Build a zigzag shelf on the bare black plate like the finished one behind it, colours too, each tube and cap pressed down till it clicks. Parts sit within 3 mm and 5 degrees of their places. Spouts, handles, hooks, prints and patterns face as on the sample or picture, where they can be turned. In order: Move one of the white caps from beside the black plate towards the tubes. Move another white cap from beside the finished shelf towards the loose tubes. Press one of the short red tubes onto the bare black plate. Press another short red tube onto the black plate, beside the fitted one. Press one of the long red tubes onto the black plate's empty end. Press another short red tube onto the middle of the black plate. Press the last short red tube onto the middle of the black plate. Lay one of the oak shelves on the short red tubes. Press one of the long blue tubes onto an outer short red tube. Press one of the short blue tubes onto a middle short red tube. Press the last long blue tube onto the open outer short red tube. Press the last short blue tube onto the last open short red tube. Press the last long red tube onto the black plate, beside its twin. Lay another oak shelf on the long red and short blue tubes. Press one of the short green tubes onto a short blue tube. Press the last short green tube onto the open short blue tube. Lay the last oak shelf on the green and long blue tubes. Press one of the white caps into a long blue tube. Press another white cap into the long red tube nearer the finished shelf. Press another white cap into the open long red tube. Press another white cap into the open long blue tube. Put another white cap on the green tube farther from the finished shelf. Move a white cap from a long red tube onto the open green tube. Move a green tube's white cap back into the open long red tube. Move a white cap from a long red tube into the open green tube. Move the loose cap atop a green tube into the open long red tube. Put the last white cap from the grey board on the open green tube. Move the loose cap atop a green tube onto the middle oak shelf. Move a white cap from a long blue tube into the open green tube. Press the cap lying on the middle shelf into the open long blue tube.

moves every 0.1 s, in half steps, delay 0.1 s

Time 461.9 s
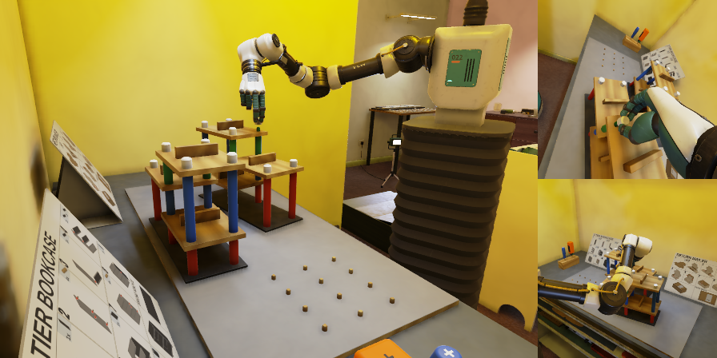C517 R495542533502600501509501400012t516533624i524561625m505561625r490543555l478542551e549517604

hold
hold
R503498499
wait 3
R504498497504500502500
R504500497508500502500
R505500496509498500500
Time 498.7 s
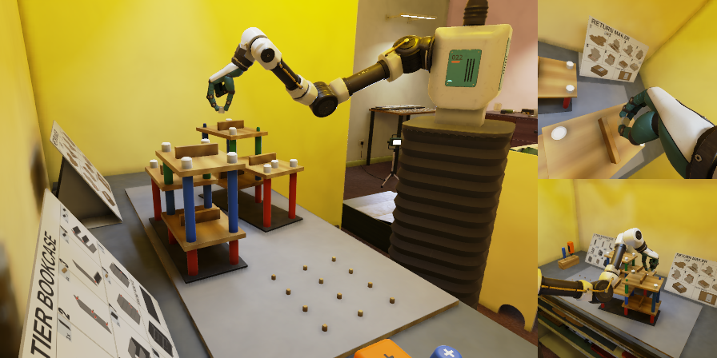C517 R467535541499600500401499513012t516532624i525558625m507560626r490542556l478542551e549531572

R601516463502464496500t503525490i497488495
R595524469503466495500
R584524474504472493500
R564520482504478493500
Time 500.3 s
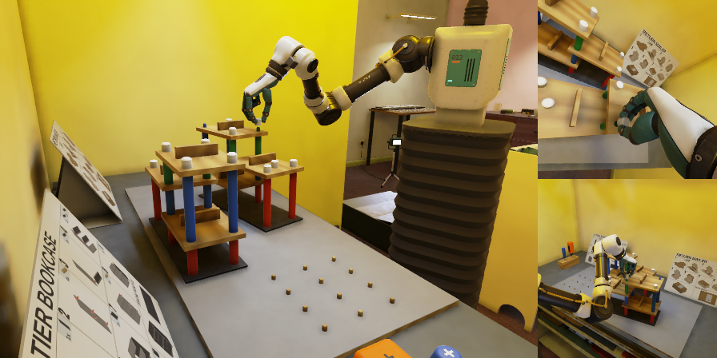C517 R495544532504600508402505479012t515531625i524558625m505560626r490543556l478542551e556540587

R503514499
R504512502
hold
R503500499
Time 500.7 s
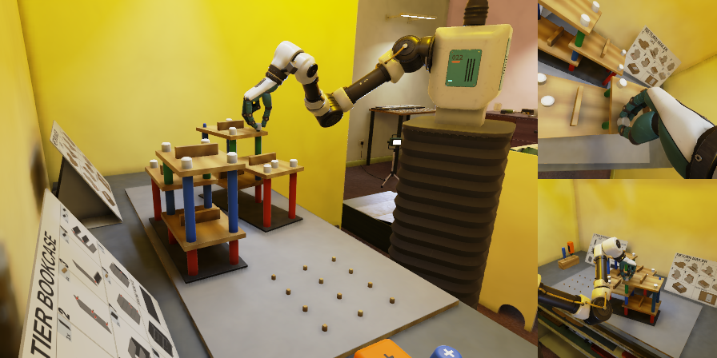C517 R495547532504600509402506479012t515531625i524558625m505560626r490543556l478542551e557542587

hold
Rt500518493
Rt500514496i499494498m500493497
R503498499t500505499i500498499m500497499
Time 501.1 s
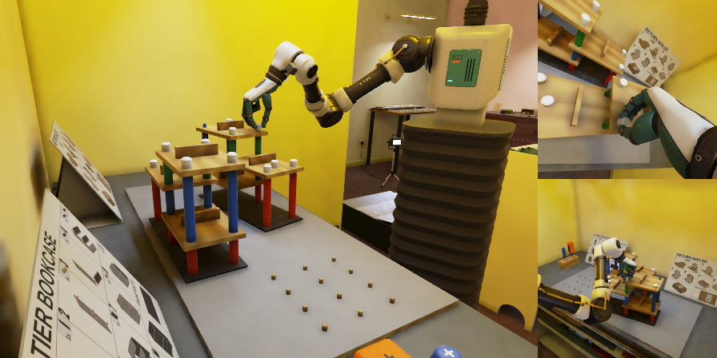C517 R495547532504600509402506479012t515532624i524558625m506560626r490543556l478542551e557542587

Rt501499500i500501500m500501500
Rt501497500i500503500m500503500
Rt501495500i500505500m500505500
Rt500492500i500511500m500510499r500500503l501498502
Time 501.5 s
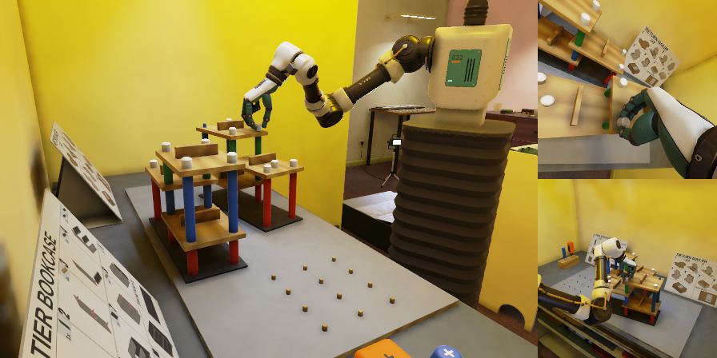C517 R495547532504600509402506479017t515529625i524560625m505563626r490543556l478542551e557542587

R503496499499500502500t500496500m500507499r500499504l500499503
R503486504490500506500i500505500m501503500r500498507l500498506
R503476506482500509500t500508500i500495500m501495500r500498508l501499507
R508476506486500504500i500495500l501499505
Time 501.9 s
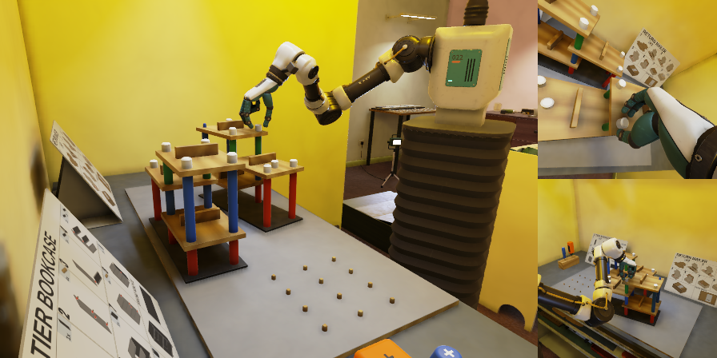C517 R494546532501600504402502479030t515524625i524569625m506570626r490541562l478540556e557541591

R510484503t500507500i500495500m500494500
Rt500506500i500495500m500495500
Rt500505500i500495500m500495500
Rt500505500i499495500m500494500
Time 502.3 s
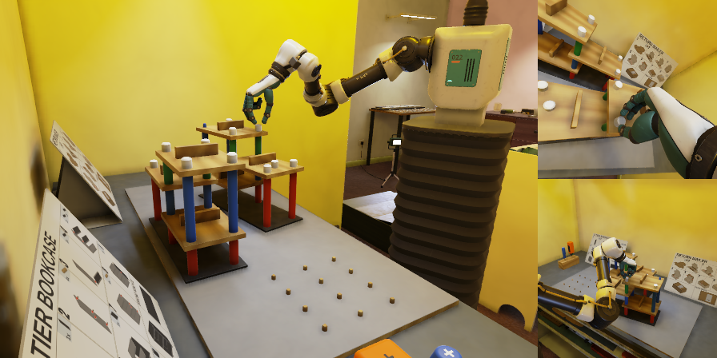C517 R495544533500600500402500479014t515533625i524562626m506562625r490540566l479539560e555534600

Rt500505500i499494500m500495500
Rt500505500i500495500m500494500
R503498499t500506500i500494500m500494500
R503502499i500494500m500494500
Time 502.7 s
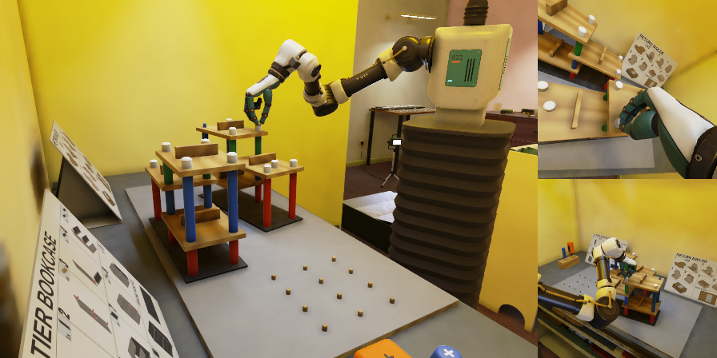C517 R495544533500600500402500479001t515539625i524555626m506555626r490540566l479539560e555534600

R503508499t500509497i499495498m500496498r500500499l500500499
R503518499t502521491i498490495m499492495r500500497l500500498
R504528497500500500500t502525489i497488495m499490495l501500497
R503534499t502519493i497490496m499493497r500500497
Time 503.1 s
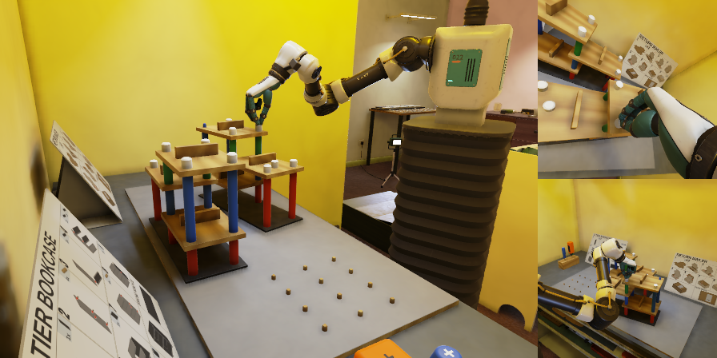C517 R495545533499600499402499479000t515544624i525553626m506550624r490540564l479539558e556534601

R501540498t501512496i497493498m499496499r500500497l501500497
R498542499t501507498i498495498m500499500r500501498l500501498
Rl500501500
hold
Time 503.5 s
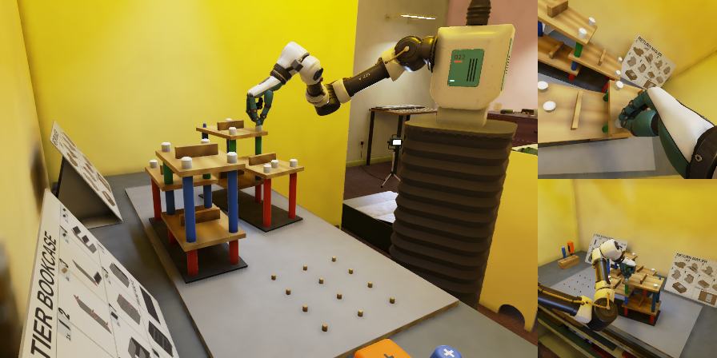C517 R496545533497600499402497479000t515544624i524553626m506550624r490540561l479540555e556534602

R498538499t501507498i498495498m500499500r500500501l500500501
R501526498t501501499i499499499m500503501r500500502l500499501
R501510498t500491500i500508500m500511501l500499502
R498502499t500484500i500512500m500516501r500500502l500499503
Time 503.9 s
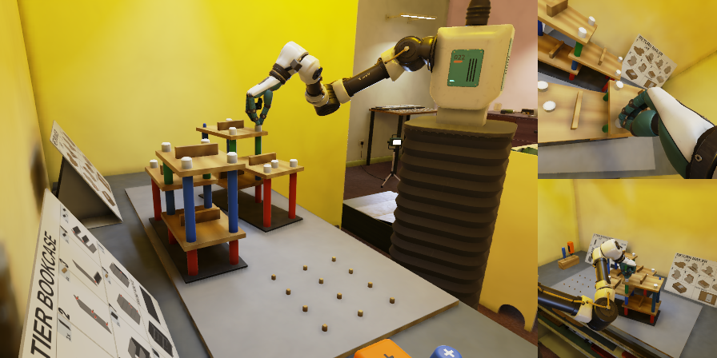C517 R495545533498600499402498479000t515544624i524554626m506551624r490541563l479539557e556534601

R496494498t500483501i500512500m500515502r500500502l500500502
Rt500484501i499507500m500512502r500500502l500500502
Rt500492500m500503501r500500502
Rt500499500
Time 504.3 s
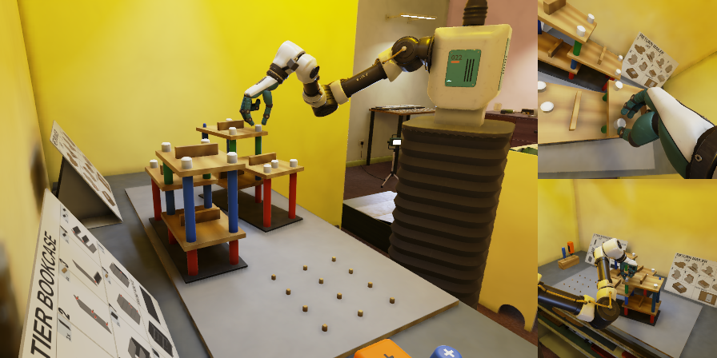C517 R494545533500600500402500479026t515526624i524566626m506568625r490541565l478539559e555534600

R504496497t500502500
R501504498m500499500
R501510498
hold
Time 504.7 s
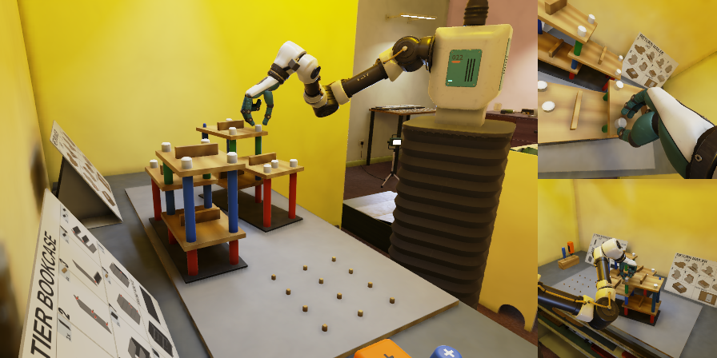C517 R495546533500600500402500479024t515527624i523566626m506567626r490541566l478539560e556535600

R503500499
hold
hold
R504504497
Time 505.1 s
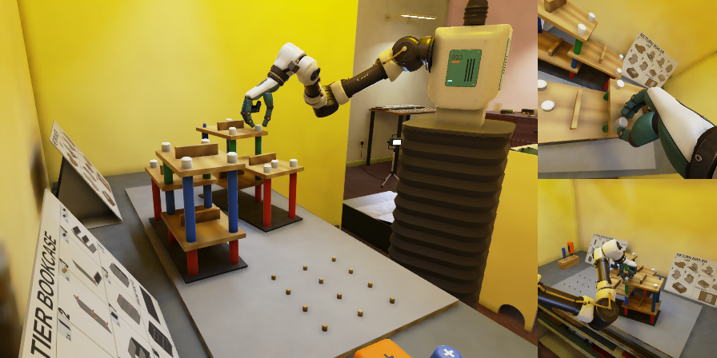C517 R495546533500600500402500479024t515527624i523566626m506567626r490541566l478539560e556535600

R501510498t500505500i500494500m500495500
R501508498
R503502499i500494500m500494500
Rt500501500i500498500m500499500
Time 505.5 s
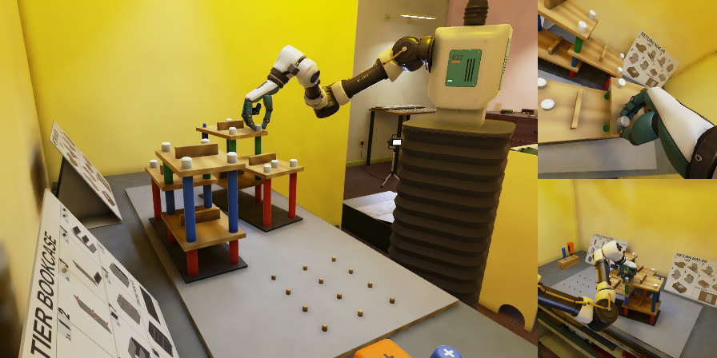C517 R495548533500600500402500479017t515530625i523562626m506562626r490541566l478539560e557536601

Rt501513496i499493497m500495497r500500499l501500499
R502498496t502525490i498488495m500489494r500500497l501500497
Rt504532485i497484493m499485492
Rm499486494r500500497l501500497
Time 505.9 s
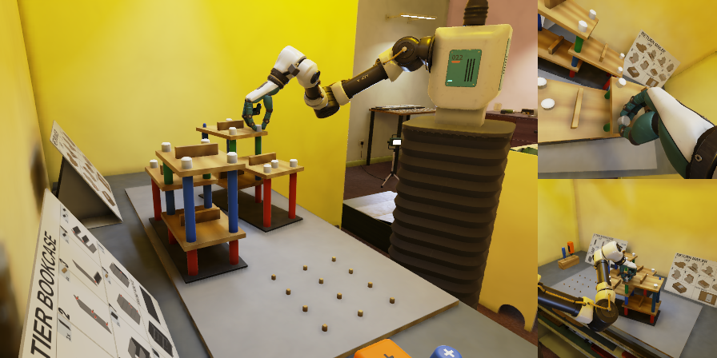C517 R495549533500600500402500479012t515533624i524560625m506560624r490541564l479539558e557536601

Rt504530487i497484494r500500497l501500497
R503492499
R503490499m500486493r500500497l500500498
Rl500500498
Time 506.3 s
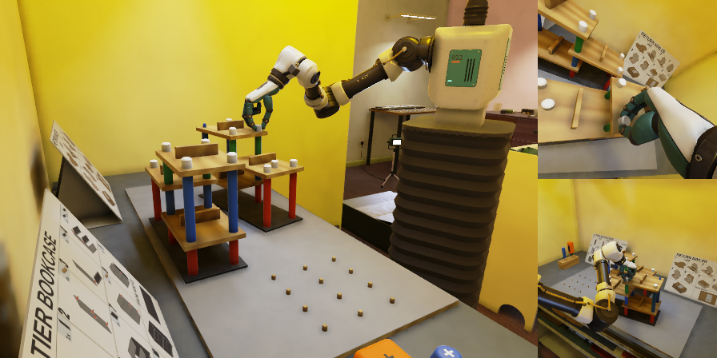C517 R495549533500600500402500479012t514533624i523560625m506560625r491540561l479539555e557536601

Rt505528488i499485494m500487494r499501497l500501498
R503490499t504527488l500501498
Rt504527489i498486495r500501498
Rt503520493i497490497m499491496
R504494497t501507498i499497499m499497499r500500501
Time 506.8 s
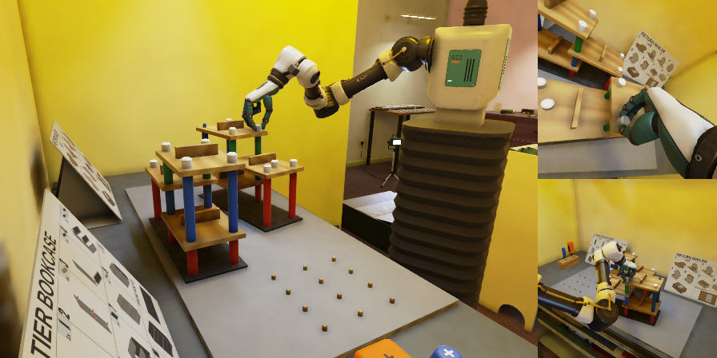C517 R495549533500600500402500479012t515533624i524560625m507560625r490541557l479540552e557536601

R504496497t500499500i500501500m500501500l500500501
Rt500497500i500503500m500503500
Rt500496500i500505500m501505500
Rt500493500i500509500m500509500r500499503l500500502
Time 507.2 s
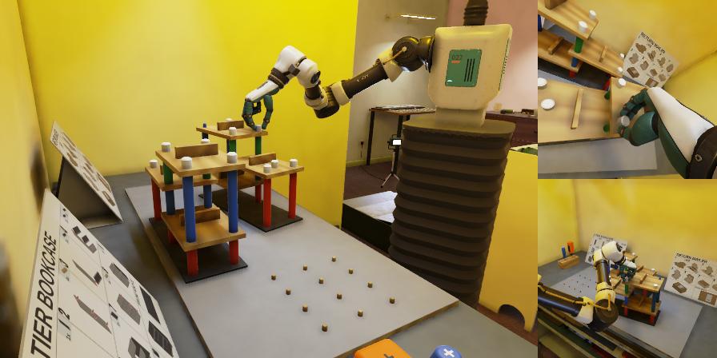C517 R495548533500600500402499479017t515530624i524562626m507563625r490541558l478540553e557536601

R501496498i500506500m500507500r500499504l500500503
R501488498t500497500m499503500r500499504l500499503
R503476499r500500504l500500502
R504466493500498500500l500500502
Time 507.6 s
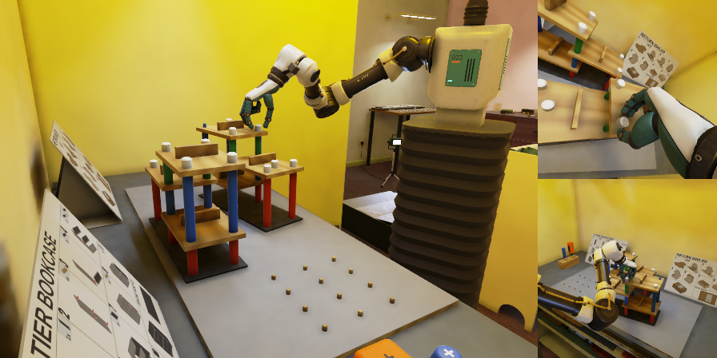C517 R495547533500600500402500479030t514524624i524569626m506570625r490540563l478539556e556536600

R507462483500496500500r500500502
R512478464500490500500r500500502l501500502
R520500445499486502500
R527528426500482500500
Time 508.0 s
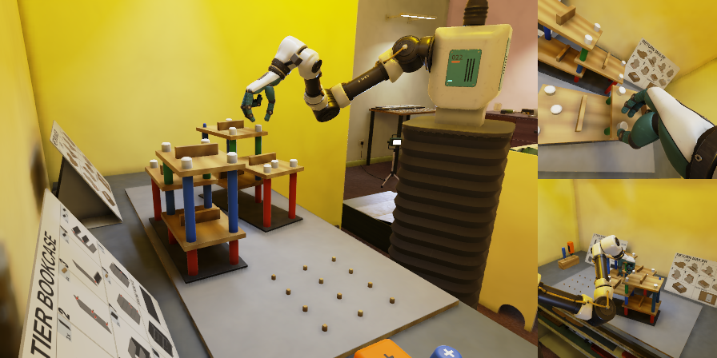C517 R496542528500600499403500474030t514524624i524569626m506569625r490540566l479540558e556538593

R532546417500480500500l500499501
R536556415500480500500
R536556419502480501500
R531550428502482501500
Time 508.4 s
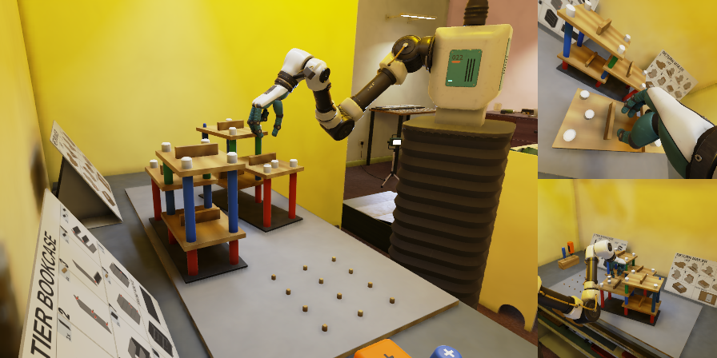C517 R503552511500600499408500461030t514524624i524569626m506569625r490540566l479539559e565551572

R527542440500486500500
R521528457500492500500
R514516473499494502500
R508504489
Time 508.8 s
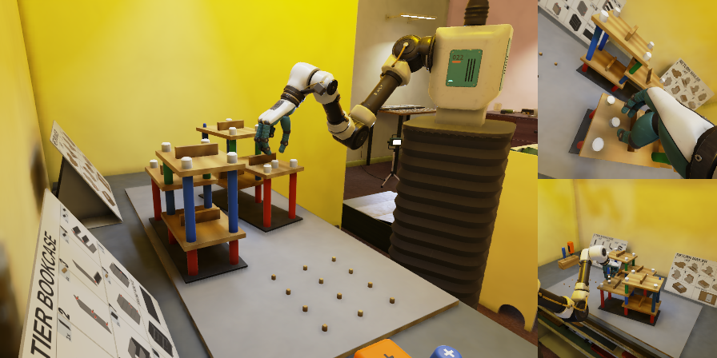C517 R507560499500600500412500452030t514524624i524569626m506569625r490540566l478539559e574557559

hold
R502496501
hold
hold
hold
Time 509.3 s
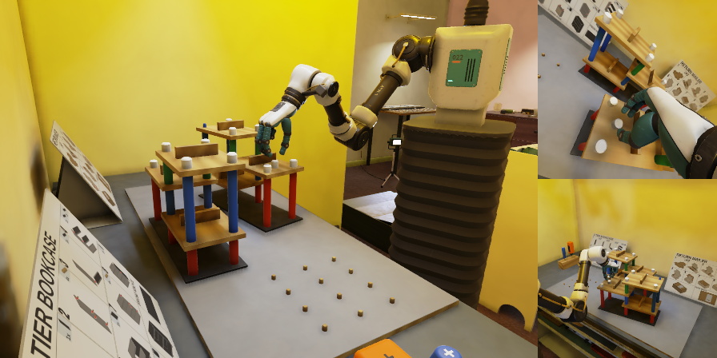C517 R508561498500600500413500452030t514524624i524569626m506569625r490540566l478539559e575558558

R504496502
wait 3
R504504502
R504512502
R504520500501500498500
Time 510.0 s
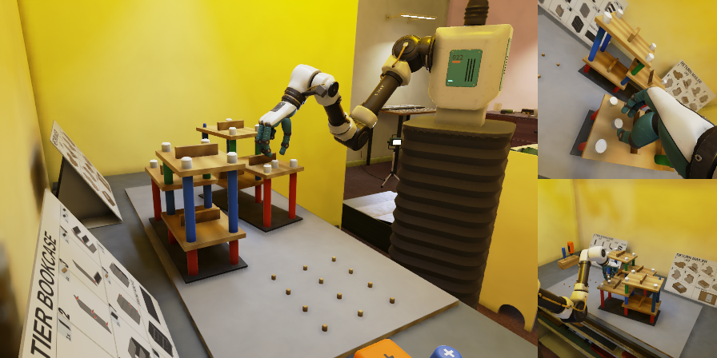C517 R508562499500600500413499452030t514524624i524569626m506569625r490540566l478539559e575558558

R504522500t501504500i500494500m500496500
R503520499
R503514499t500504500i500494500m500496500
Rt500504500i500494499m500496500
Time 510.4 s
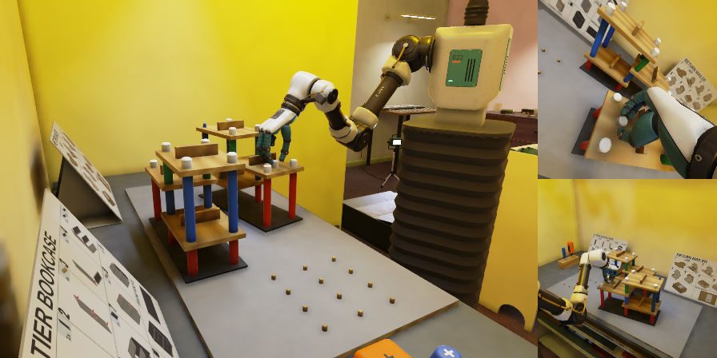C517 R508567499501600500413501452023t515527624i524565626m506566625r490540566l478539559e577560559

Ri500494500m500496500
Rt500504500i500495500m500496500
Rt500499500i499501500m500496500
Rm500496500
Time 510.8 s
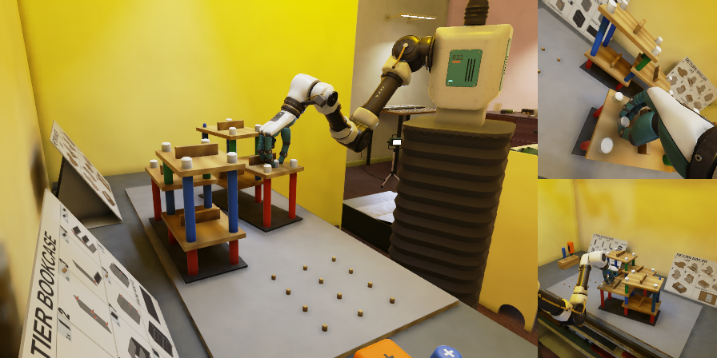C517 R508568499501600500413500452016t515529624i525559626m506562625r490540566l478539559e577560560

Rt501506499i499495499m500499500
Rt502517496i499490498m500496498r500500497l500501498
Rt501517495m500496497l501501497
Rt501517494i498490496m500493496r500500497
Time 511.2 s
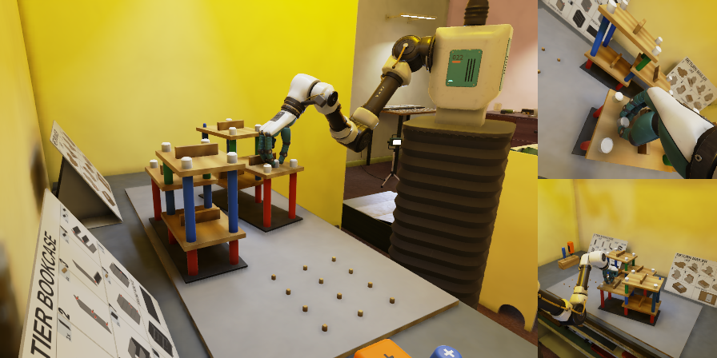C517 R508568499501600500413500452014t515530624i524559626m506560625r490540566l478539559e577560560

Rt502518494i498489496m500492496r500500497l501501498
Rr500500497l500500498
Rr500500497l500500498
Rt503518494i497490496r500500497l500500498
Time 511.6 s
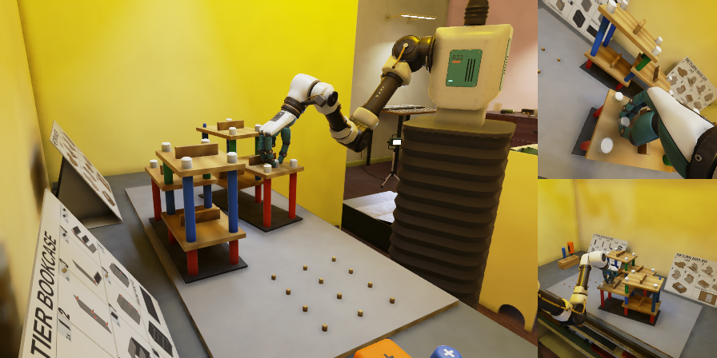C517 R508568499501600500413500452012t514531624i525558626m506560625r490540561l479540555e577560560

R504486500
R504474502r500501497l500501498
R498454504
R491440509
